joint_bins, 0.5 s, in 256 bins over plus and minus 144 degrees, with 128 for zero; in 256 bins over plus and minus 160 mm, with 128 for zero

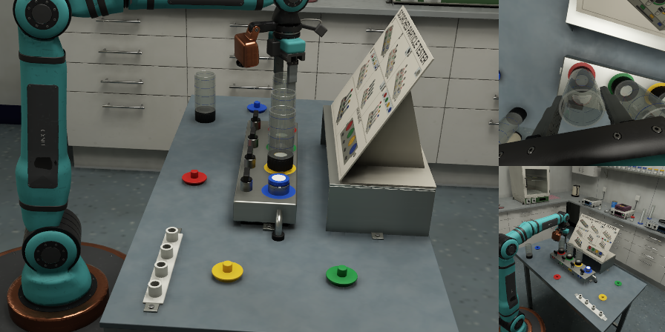R joints -46 -1 93 0 87 167, 468 427 181, 0 0 -100, 86 -51 0, 58. Base. Camera 1332 -956 753, -51 74 -44, 81 58 2

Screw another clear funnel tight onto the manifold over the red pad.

128 128 128 128 128 119 164 128 128 128
